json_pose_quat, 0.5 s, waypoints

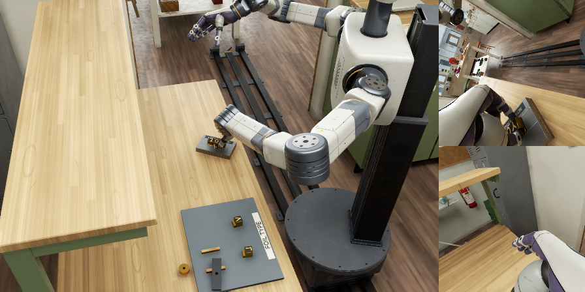R 584 -77 265, 33 70 -64, 88 -47 -6, 96, tips 15 -12 123, 21 106 124, 4 106 125, -13 107 122, -28 104 102. L 481 177 34, 37 -9 -92, 22 97 -1, 9, tips 15 -30 124, 15 -63 125, 6 -45 63, -10 -42 56, -22 -41 51. Base. Camera 326 1281 1004, 11 -74 -66, -99 -15 0
{"right": {"position": [0.584, -0.077, 0.265], "rotation": [0.241, -0.782, -0.455, -0.351], "gripper": 0.096, "thumb": [0.015, -0.012, 0.123], "index": [0.021, 0.106, 0.124], "middle": [0.004, 0.106, 0.125], "ring": [-0.013, 0.107, 0.122], "little": [-0.028, 0.104, 0.102]}, "left": {"position": [0.481, 0.177, 0.034], "rotation": [0.195, 0.109, 0.974, -0.025], "gripper": 0.009, "thumb": [0.015, -0.030, 0.124], "index": [0.015, -0.063, 0.125], "middle": [0.006, -0.045, 0.063], "ring": [-0.010, -0.042, 0.056], "little": [-0.022, -0.041, 0.051]}, "base": [0.000, 0.000, 0.000]}

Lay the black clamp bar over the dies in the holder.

{"left": {"position": [0.480, 0.181, 0.050], "gripper": 0.061, "thumb": [0.015, 0.004, 0.125], "index": [0.015, -0.100, 0.125], "middle": [0.006, -0.044, 0.071], "ring": [-0.010, -0.041, 0.063], "little": [-0.022, -0.040, 0.057]}}
